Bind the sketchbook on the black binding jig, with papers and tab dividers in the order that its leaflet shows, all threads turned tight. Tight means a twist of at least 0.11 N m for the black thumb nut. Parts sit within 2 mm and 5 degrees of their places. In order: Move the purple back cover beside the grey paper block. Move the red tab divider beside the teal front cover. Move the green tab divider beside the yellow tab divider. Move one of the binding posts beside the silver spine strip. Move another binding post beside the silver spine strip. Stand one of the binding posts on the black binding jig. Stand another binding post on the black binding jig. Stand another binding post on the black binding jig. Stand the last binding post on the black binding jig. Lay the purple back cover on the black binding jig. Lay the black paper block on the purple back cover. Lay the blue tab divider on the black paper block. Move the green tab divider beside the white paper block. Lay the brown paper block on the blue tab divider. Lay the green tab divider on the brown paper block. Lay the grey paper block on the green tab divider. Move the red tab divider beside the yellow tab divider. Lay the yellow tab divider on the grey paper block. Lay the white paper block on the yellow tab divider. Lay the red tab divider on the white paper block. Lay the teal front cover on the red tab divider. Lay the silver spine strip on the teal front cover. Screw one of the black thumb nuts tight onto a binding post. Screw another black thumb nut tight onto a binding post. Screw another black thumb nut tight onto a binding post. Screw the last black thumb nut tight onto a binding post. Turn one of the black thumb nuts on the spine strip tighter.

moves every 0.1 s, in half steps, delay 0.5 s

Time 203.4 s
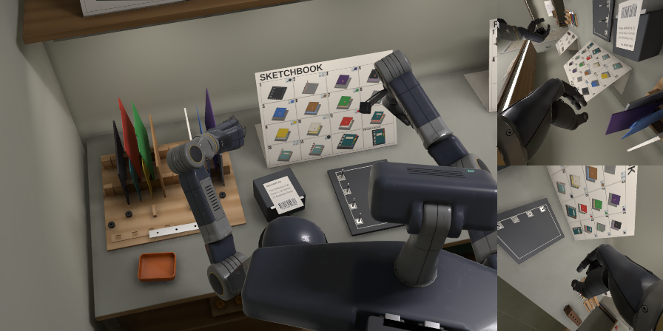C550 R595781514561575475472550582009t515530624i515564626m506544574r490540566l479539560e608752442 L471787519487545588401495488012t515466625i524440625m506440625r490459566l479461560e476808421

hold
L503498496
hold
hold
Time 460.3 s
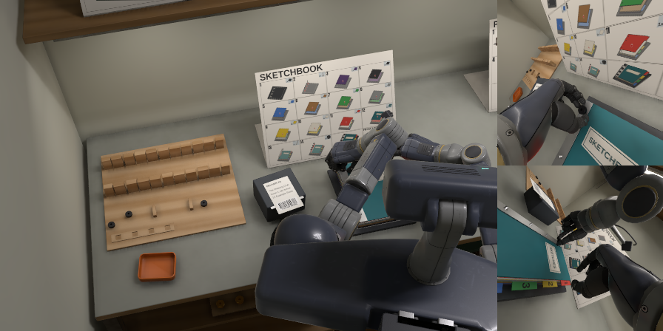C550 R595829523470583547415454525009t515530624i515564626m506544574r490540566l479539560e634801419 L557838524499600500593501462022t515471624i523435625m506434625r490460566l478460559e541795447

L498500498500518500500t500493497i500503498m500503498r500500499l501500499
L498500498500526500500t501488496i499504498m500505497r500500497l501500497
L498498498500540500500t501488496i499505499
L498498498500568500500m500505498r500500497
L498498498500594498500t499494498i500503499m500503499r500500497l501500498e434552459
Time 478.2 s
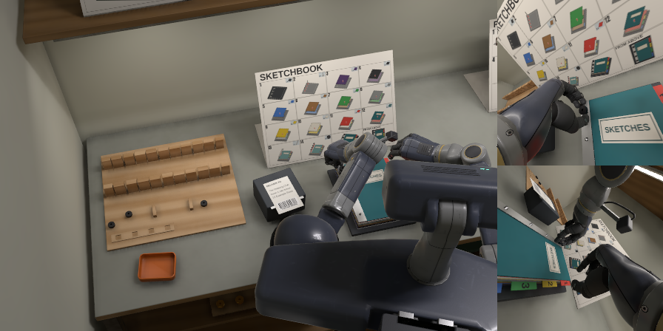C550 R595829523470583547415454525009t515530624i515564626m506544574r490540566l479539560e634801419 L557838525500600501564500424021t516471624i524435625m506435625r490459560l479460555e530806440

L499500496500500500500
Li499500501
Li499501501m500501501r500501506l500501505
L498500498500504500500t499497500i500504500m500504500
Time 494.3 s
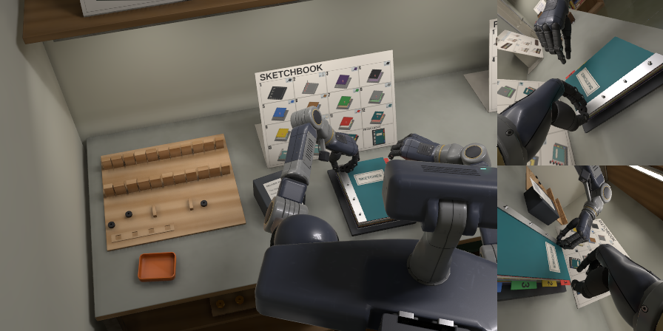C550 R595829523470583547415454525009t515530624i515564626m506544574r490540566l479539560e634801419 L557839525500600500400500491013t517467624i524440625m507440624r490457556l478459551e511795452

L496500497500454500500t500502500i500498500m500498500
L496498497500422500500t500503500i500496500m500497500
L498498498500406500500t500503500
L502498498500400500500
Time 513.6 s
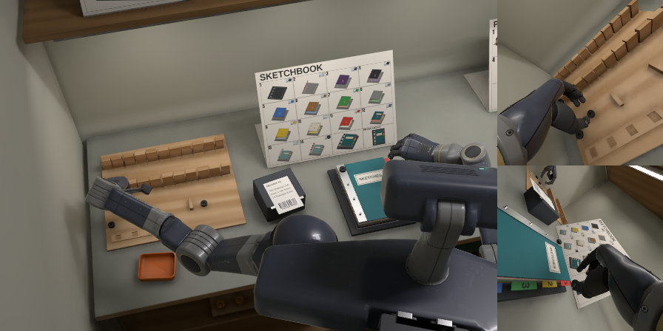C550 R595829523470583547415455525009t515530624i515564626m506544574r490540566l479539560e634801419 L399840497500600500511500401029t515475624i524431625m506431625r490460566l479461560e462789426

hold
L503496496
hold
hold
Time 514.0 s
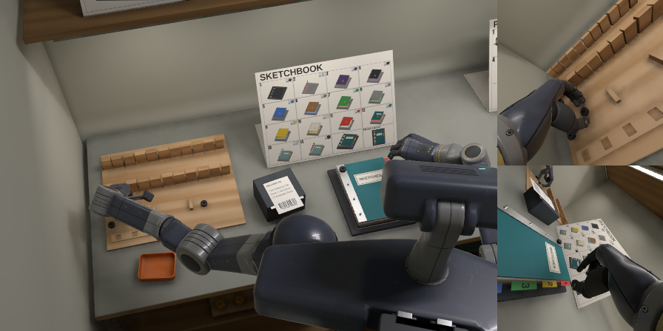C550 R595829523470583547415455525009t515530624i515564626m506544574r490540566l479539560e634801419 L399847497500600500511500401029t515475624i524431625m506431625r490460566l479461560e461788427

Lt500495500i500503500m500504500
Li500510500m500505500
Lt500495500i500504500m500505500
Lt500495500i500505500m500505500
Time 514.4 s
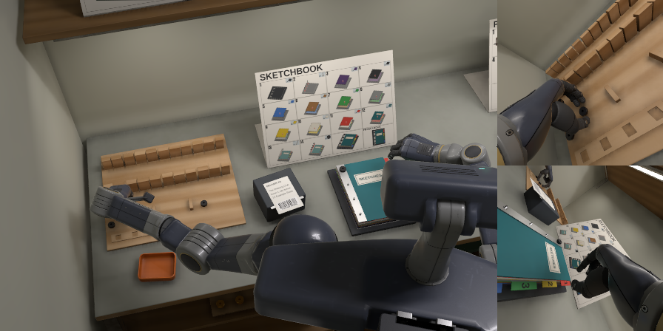C550 R595829523470583547415455525009t515530624i515564626m506544574r490540566l479539560e634801419 L399847497500600500511500401029t515475624i524431625m506431625r490460566l479461560e462788427

Li500503500m500505500
Lt500499500i499500500m500501500
Lt500496498i499501499m500502498r500500499l500500499
Lt500491497i499503499m500504498r500500497l500500497
Lt501489497i500505499m500505498l501500497
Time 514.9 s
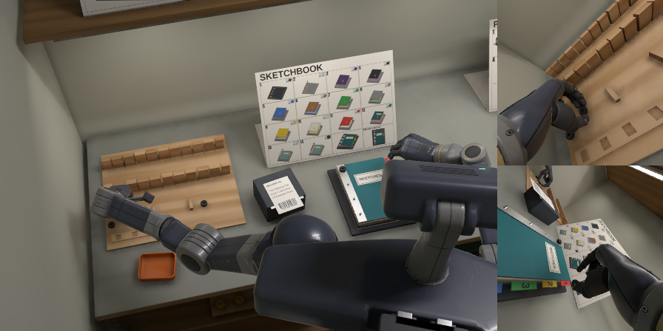C550 R595829523470583547415455525009t515530624i515564626m506544574r490540566l479539560e634801419 L399847497500600500511500401018t515470624i524438625m506436625r490460566l479461560e462788427

Lr500500497
Li499505499m500506498r500500497l501499497
Lt500491497i499506498
Lr500500497
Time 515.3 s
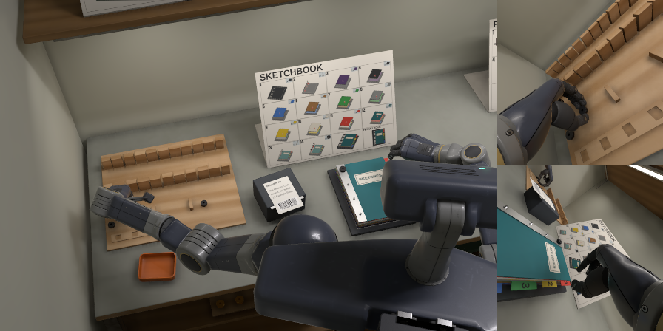C550 R595829523470583547415455525009t515530624i515564626m506544574r490540566l479539560e634801419 L399847497500600500511500401015t516468624i523438625m506438625r490460565l479461559e462788427

L502494498t500494499i499503499m499504499r500499497l500500498
L502482498t500493498l500500498
L503466496l500500498
L503444496i500503499r499499498l500499498
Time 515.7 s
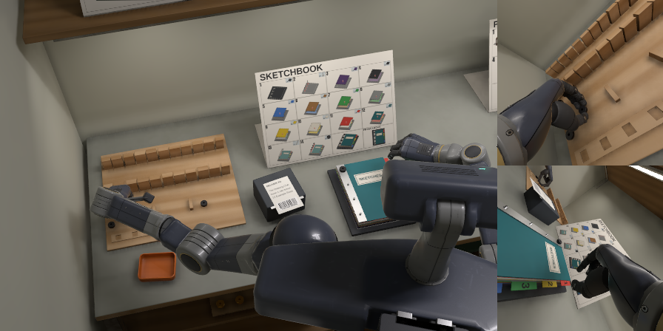C550 R595829523470583547415455525009t515530624i515564626m506544574r490540566l479539560e634801419 L399848497500600500511500401013t516467624i524439625m507439625r490460561l479460556e462788427

L507426497
L524420500500502500500e501508492
L546428501500506500500m500504498r500498499l500499500
L574452504500508498500t500492498i499504499m500505498
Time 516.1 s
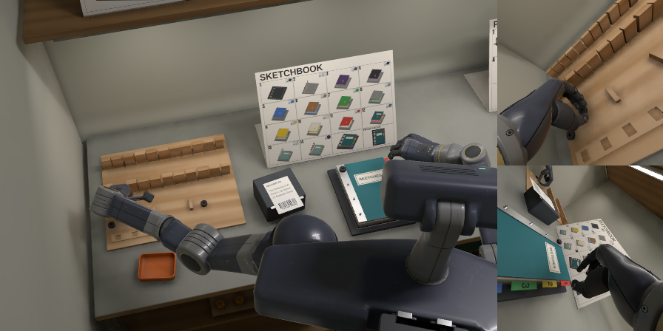C550 R595829523470583547415455525009t515530624i515564626m506544574r490540566l479539560e634801419 L399845497500600500511500401013t516468624i523440625m506439626r490459558l479460553e462789426

L596476507500508498500t500491498l500499500
L606490509500510500500t500490497i499505498
L606492509500510500500t500489497m500506497l500500499
L606490509500510498500
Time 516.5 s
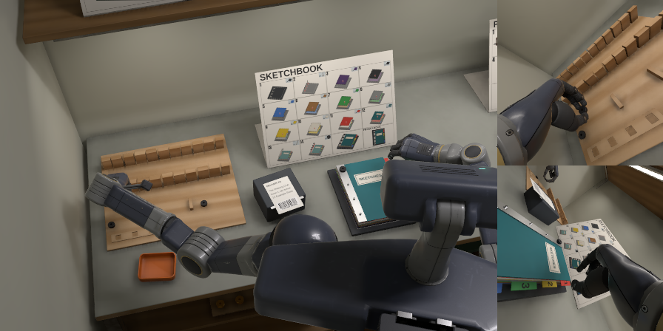C550 R595829523470583547415455525009t515530624i515564626m506544574r490540566l479539560e634801419 L402830497499600500510500401013t516467624i524440625m506439626r490459557l478459551e463792425

L606490507498510498500i499505499
L606492507498512498500
L606492509500512498500
L604490508500510498500
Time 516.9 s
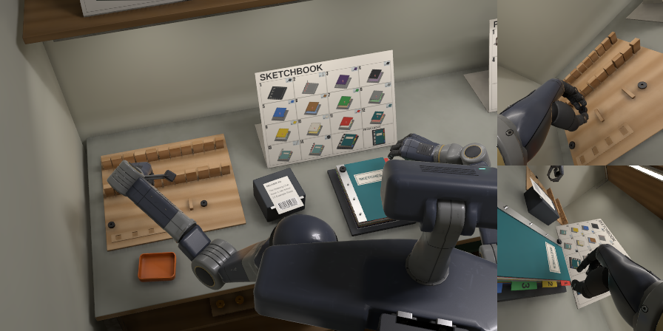C550 R595829523470583547415455525009t515530624i515564626m506544574r490540566l479539560e634801419 L423825499499600500504500400012t516467624i524440625m506439625r490457556l478458551e473803422

L604490506500510500500e530518493
L604490506500510500500
L604490506500510498500
L606490509500510498500
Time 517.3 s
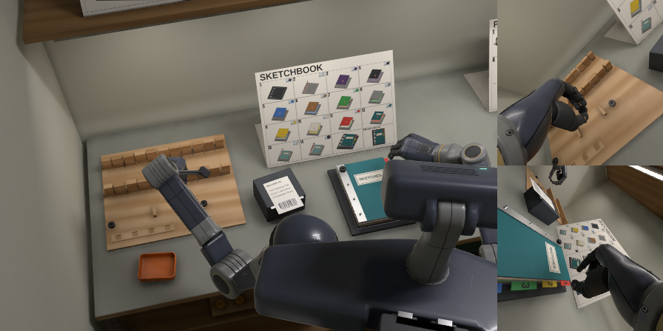C550 R595829523470583547415455525009t515530624i515564626m506544574r490540566l479539560e634801419 L446823501500600500496500400012t516467624i523440625m506440625r490457556l478458551e483810421

L606490509500510500500
L604492506500510500500
L604490506500510498500
L604492508500510500500
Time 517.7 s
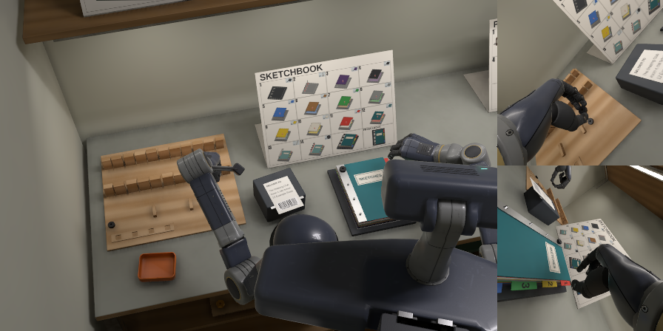C550 R595829523470583547415455525009t515530624i515564626m506544574r490540566l479539560e634801419 L469821503500600500488500401012t516467624i523440625m506440625r490457556l478458551e490813419

L604494508500510500500
L604498506500510498500
L604500506500510498500e514496516
L604504508500510500500
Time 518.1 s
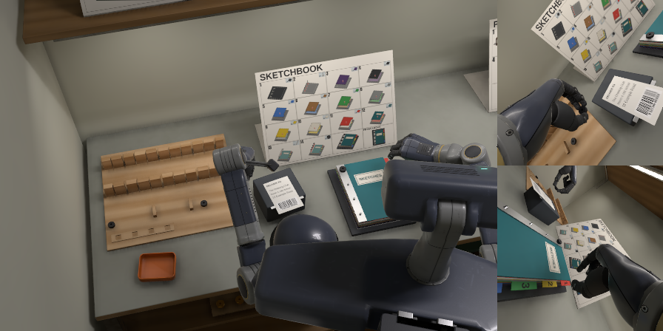C550 R595829523470583547415455525009t515530624i515564626m506544574r490540566l479539560e634801419 L492819505500600500481500402012t516467624i523440625m506440625r490457556l478458551e496815420

L604506508500510500500
L604510506500510500500
L604512506500510500500t499489497m500505498
L602514506500510498500
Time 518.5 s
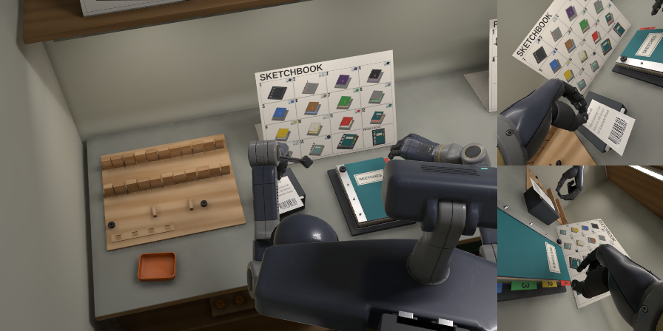C550 R595829523470583547415455525009t515530624i515564626m506544574r490540566l479539560e634801419 L515819507500600500474500404012t516467624i523440625m506440625r490457556l478458551e500815423

L598516507502510498500
L578522504502508500500
L556528503
L528530500500502498500
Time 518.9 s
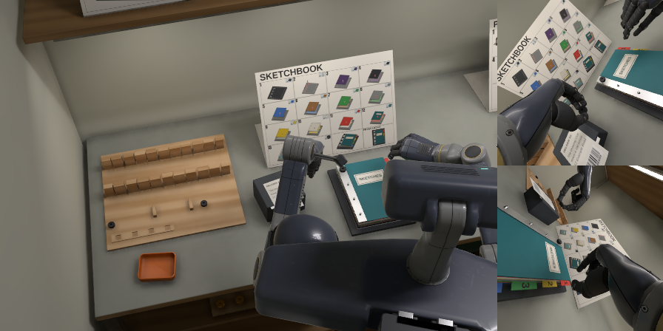C550 R595829523470583547415455525009t515530624i515564626m506544574r490540566l479539560e634801419 L538821509500600499466499406012t515467624i523440625m506440625r490457556l478458551e504814427

L509528497
L500516498
L498504498502500500500
hold
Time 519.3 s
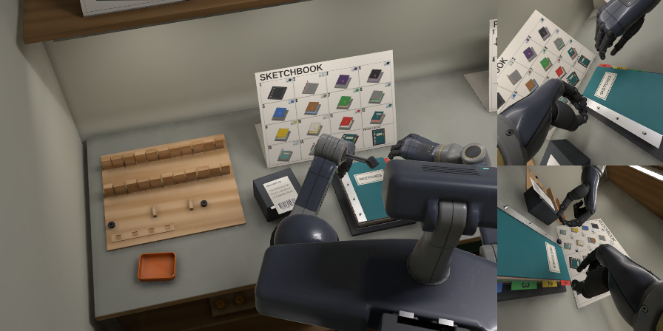C550 R595829523470583547415454525009t515530624i515564626m506544574r490540566l479539560e634801419 L557826510500600500460500408012t514467624i523440625m506439625r490457556l478458551e509813431

hold
hold
hold
Lt501490497i499506498
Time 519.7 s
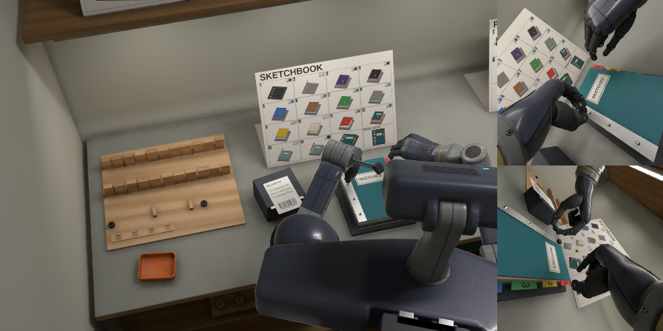C550 R595829523470583547415454525009t515530624i515564626m506544574r490540566l479539560e634801419 L560830511501600500460500408012t514467624i523440625m506439625r490457556l478458551e510814429

L498500500
hold
L498498498
Lt501493498i499504499m500504499
hold
L500500498
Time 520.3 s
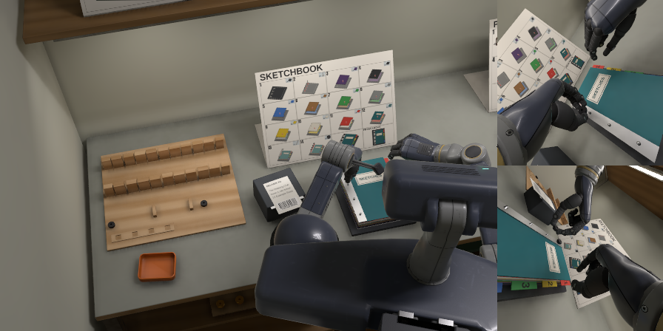C550 R595829523470583547415454525009t515530624i515564626m506544574r490540566l479539560e634801419 L560830511500600500460500409012t515467624i523440625m506439625r490457556l478458551e510814429

L501508496l501500501
L503518496
L503522496
L503520496
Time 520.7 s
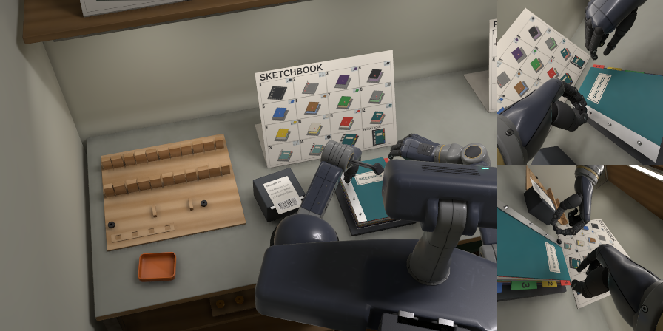C550 R595829523470583547415454525009t515530624i515564626m506544574r490540566l479539560e634801419 L559830511500600500460500409013t515468624i523440625m506439625r490457556l478458551e509814429

L501512496
hold
L500498498
hold
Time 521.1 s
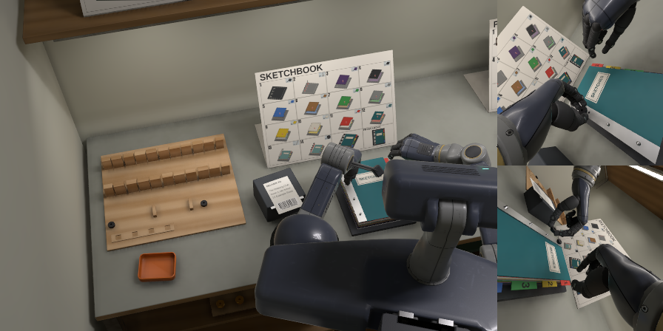C550 R595829523470583547415454525009t515530624i515564626m506544574r490540566l479539560e634801419 L560834510500600500460500409013t515468624i523440625m506439626r490457556l478458551e510815427

hold
hold
hold
hold
L500500500
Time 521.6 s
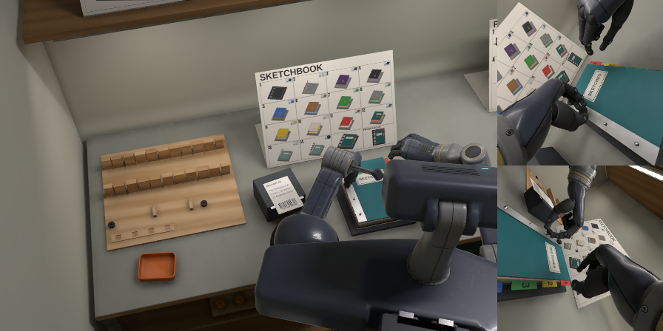C550 R595829523470583547415454525009t515530624i515564626m506544574r490540566l479539560e634801419 L560836510500600500460500409013t515468624i523440625m506439626r490457556l478458551e510815426

hold
hold
L498500498
L498504498
L500506498
L500506498
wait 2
